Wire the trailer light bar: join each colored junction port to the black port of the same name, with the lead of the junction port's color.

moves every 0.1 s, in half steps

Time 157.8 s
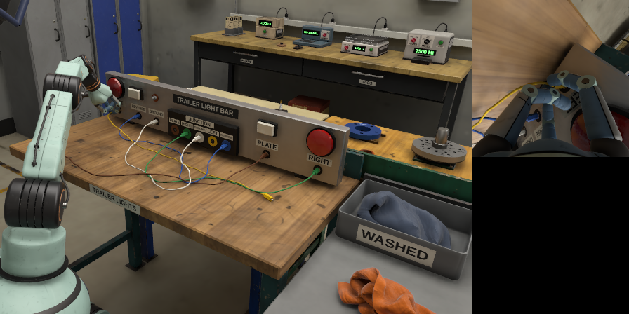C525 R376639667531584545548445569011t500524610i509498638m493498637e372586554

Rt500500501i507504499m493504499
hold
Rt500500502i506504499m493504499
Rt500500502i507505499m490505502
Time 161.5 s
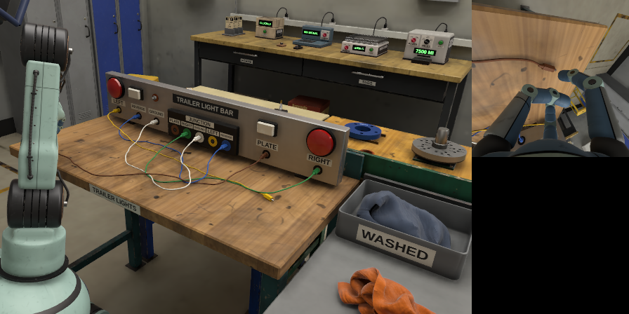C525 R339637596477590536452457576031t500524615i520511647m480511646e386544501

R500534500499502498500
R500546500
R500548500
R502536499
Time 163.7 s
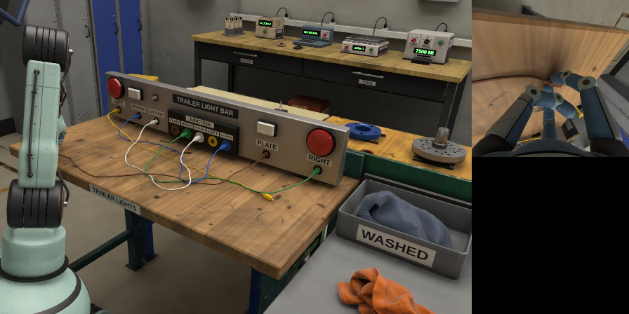C525 R339648596478591536452458577019t500528600i512503643m489502642e384545507

R500484500
R503464501500502500500
R516446502500506500500
R533438501500510500500
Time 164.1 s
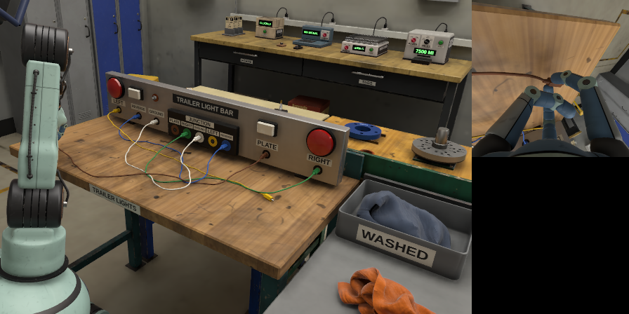C525 R341641596479591536454458578019t500528600i512503643m489502642e385544503

R566448502498522501500
R596468504498532501500
R613482505500536500500
R615490504499538498500
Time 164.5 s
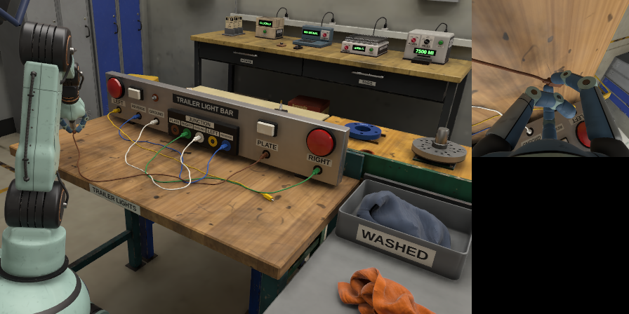C525 R363633597487591540474458587019t500528600i512503643m489502642e389542495

R615492504497540499500
R616494506497540499500
R618494505499538498500
R618492505498538496500
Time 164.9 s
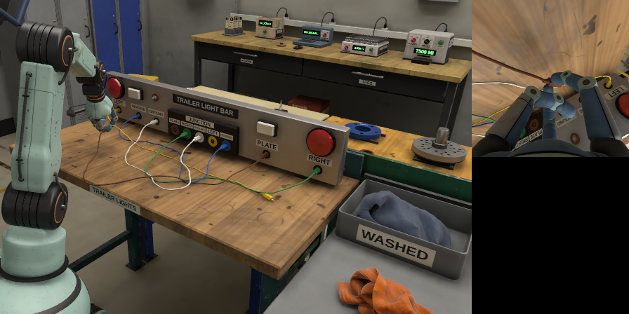C525 R389631597499591541500459591019t500528600i512503643m489502642e391541492

R615492504498540496500
R618494505499540498500
R616494506499538498500
R616494506497538499500
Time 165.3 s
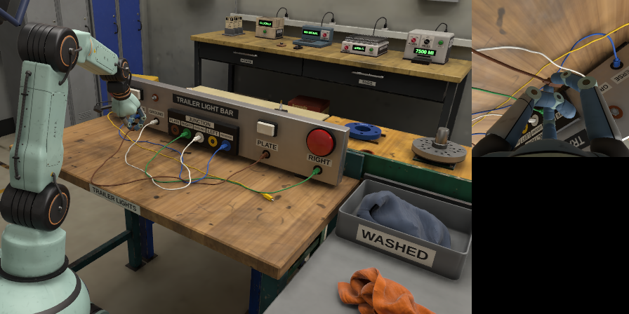C525 R411630598509592539523460589019t500528600i512503643m489502642e391542494

R615494508497538499500
R610494513499538498500
R593496523499532498500
R573498531499526498500
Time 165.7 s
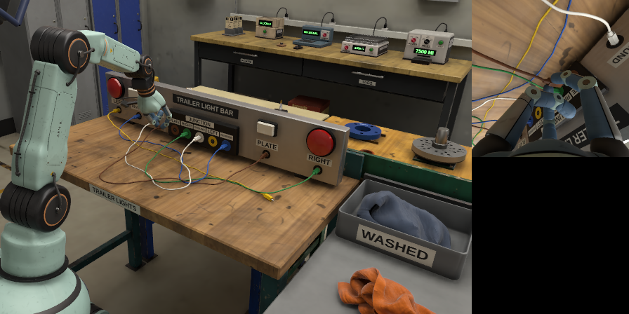C525 R436628602519592533547461579019t500528600i512503643m489502642e395545502

R548500534499518498500
R527500527501510497500
R511500515502504499500
R502500505500502500500
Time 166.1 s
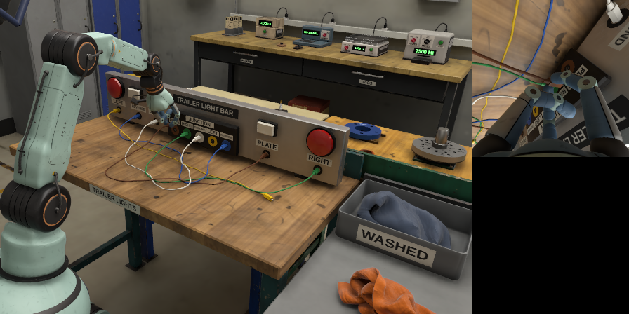C525 R441628606522592532553461575019t500528600i512503643m489502642e398548508

R500500500
hold
hold
R496512506502500499500
R493526514504500498500
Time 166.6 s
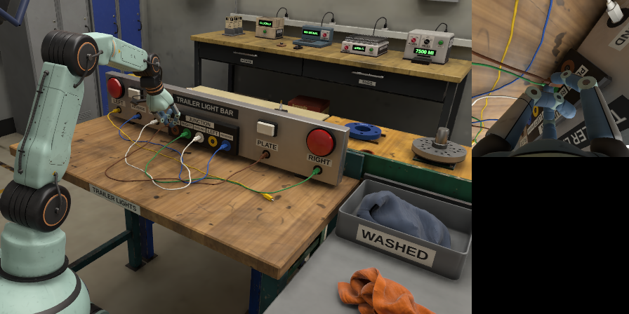C525 R441629607523592532553461575019t500528600i512503643m489502642e398548509

R490536517503500497500
R491538519503498497500
R494530516
R495518509502500499500
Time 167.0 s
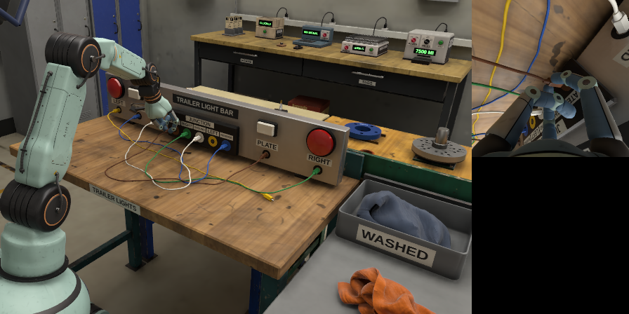C525 R439636611524591534551458575019t500528600i512503643m489502642e398550512

R498508505
R502502505
R504500505
R504500505
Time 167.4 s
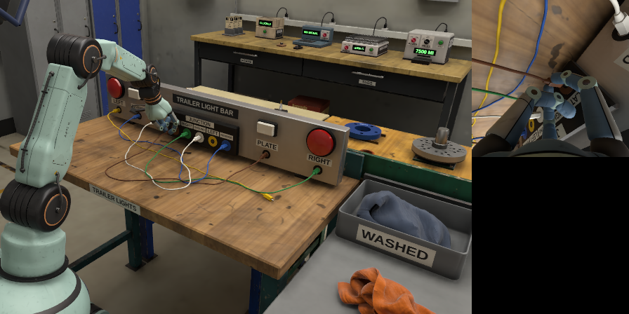C525 R440637612524591535552458575019t500528600i512503643m489502642e399550513

R504500505
R505500507
R506500508504500498500
R507500510507500497500
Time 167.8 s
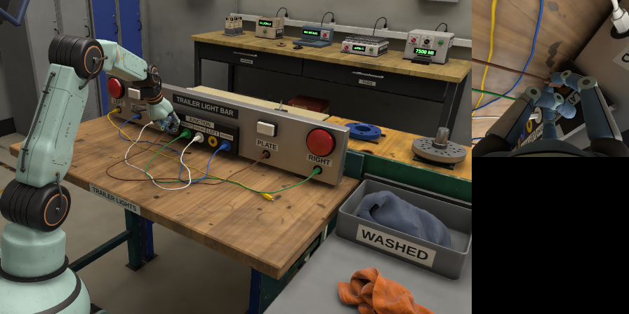C525 R440637613524591535552458574019t500528600i512503643m489502642e399551514

R506500508507500495500
R506500508505500496500
R505500507
hold
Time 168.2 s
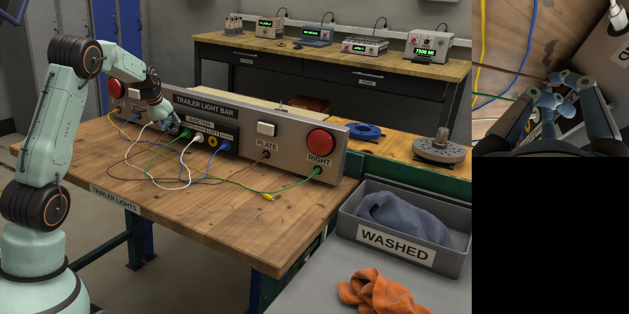C525 R441637615527588538550453573018t500528600i512500642m488500642e399551514

hold
hold
Rt500500499i507504499m493504499
hold
Rt500499500
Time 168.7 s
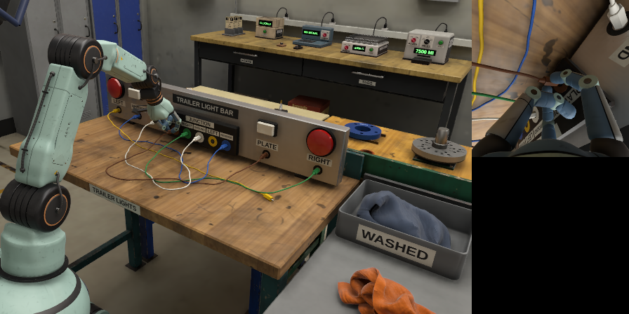C525 R442637615527588539550453573022t500528599i515502641m485502640e399551514

Rt500500501i508506501m492506501
Rt500500502i504506504m496506504
Ri500505504m500505504
Rt500501502i497503503m503503503
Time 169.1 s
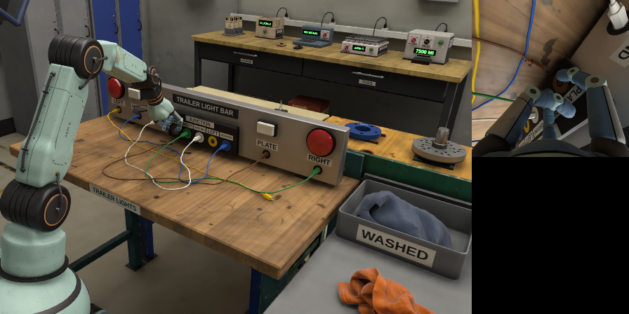C525 R442637615527588539550453573033t500528601i521508644m479508644e399551514

Ri498502503m502502503
Ri499501502m501501502
hold
hold
R494500496498510501500
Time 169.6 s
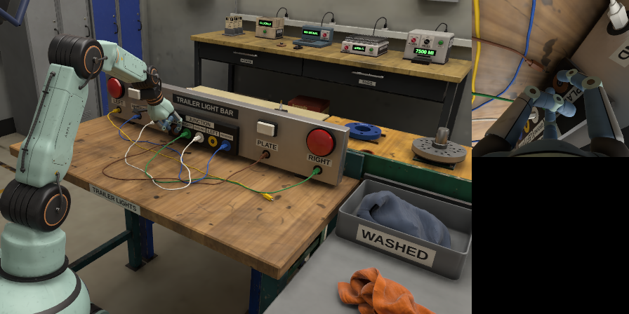C525 R442637615527588539550453573032t500529602i519510647m481510646e399551514

R489498490497522503500
R483498486497530503500
R482498484495534504500
R484498488495528502500
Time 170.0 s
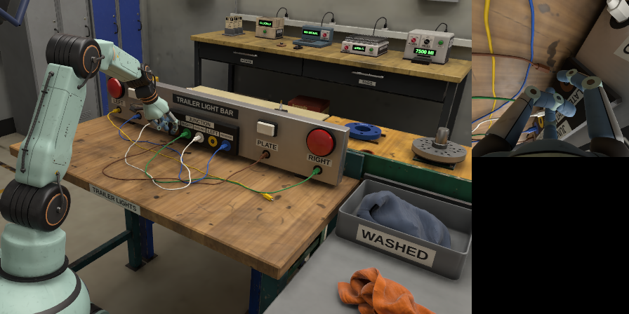C525 R439637612532590530566456561032t500529602i519510647m481510646e397551514

R490498491496520502500
R494500496498512501500
hold
hold
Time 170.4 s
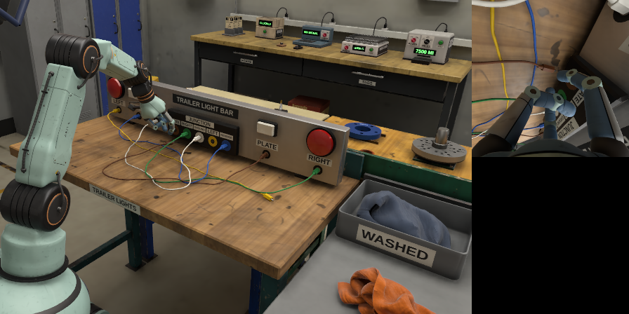C525 R437637611534591526572457555032t500529602i519510647m481510646e397551515

hold
hold
R502516499500498500500
R501532497
R501544497
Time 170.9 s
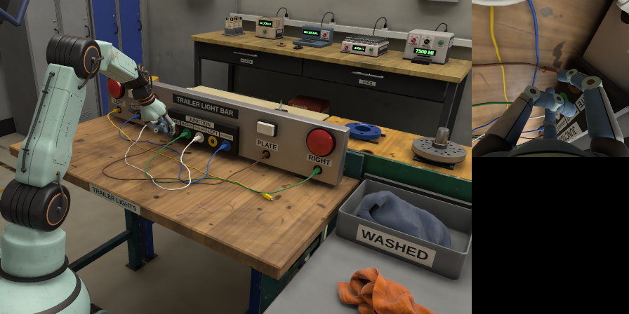C525 R437640610534591526571458556032t500529602i519510647m481510646e397552516

R499546498500498500500
R500536500
R500522500
hold
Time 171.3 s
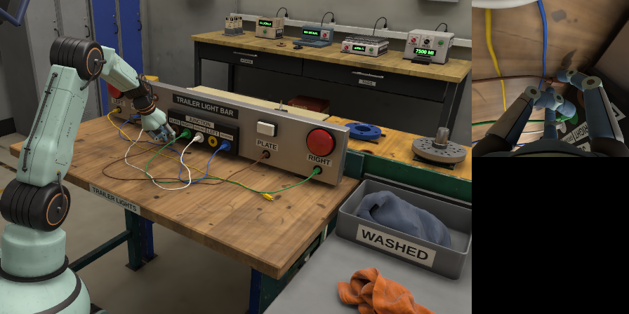C525 R437648610533591526571458557032t500529602i519510647m481510646e398553518

hold
R500500500
hold
hold
Ri501501500m507497501
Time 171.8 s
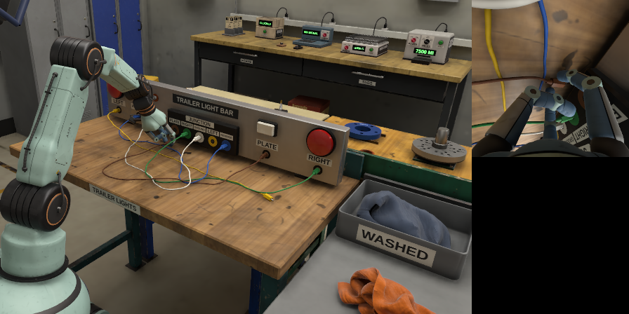C525 R437648610533591526571458557032t500529602i519510647m481510646e398553518

Ri490495498m514492493
Ri486492493m500501500
Ri486492492m511494496
Ri486493492m514493491
